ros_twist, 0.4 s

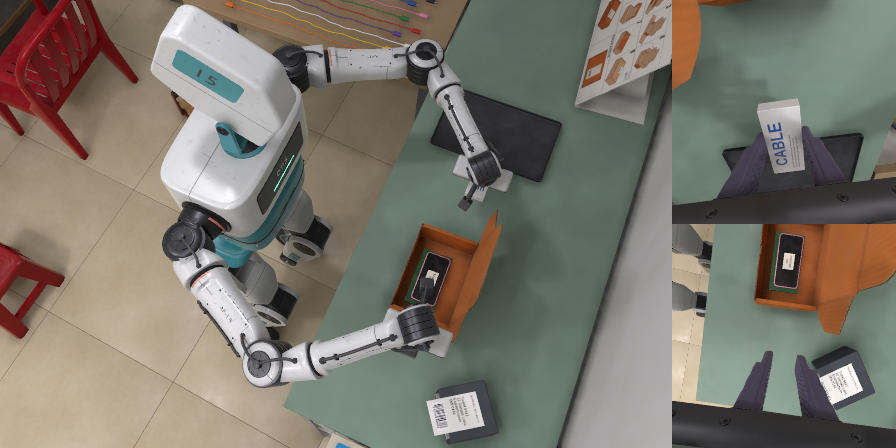R 549 -208 1087, -1 11 -99, 100 3 0, 32. L 546 277 956, 0 38 -92, -100 -3 -1, 48. Base. Camera 568 -503 2422, -19 33 -93, 91 42 -4

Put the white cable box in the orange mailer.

right_twist: {linear: {x: 0.000, y: 0.000, z: 0.000}, angular: {x: 0.00, y: 0.00, z: 0.00}}
right_gripper: {position: 0.032}
left_twist: {linear: {x: -0.067, y: -0.220, z: 0.025}, angular: {x: 0.00, y: 0.00, z: 0.00}}
left_gripper: {position: 0.038}
cmd_vel: {linear: {x: 0.000, y: 0.000}, angular: {z: 0.000}}
